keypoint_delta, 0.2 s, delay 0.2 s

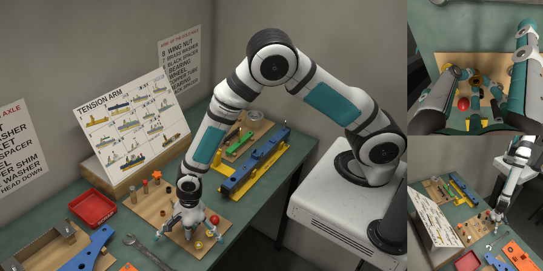R -28 927 684, 0 100 0, 4 0 100, 16, tips 0 -13 146, 104 -33 137, 10 15 147, -10 14 147, -103 -33 137. Base. Camera 953, 1 61 79, 100 -2 0

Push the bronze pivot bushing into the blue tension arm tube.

R500495500501500515500500485t500519488i493502505m488483488r510483488l511503506
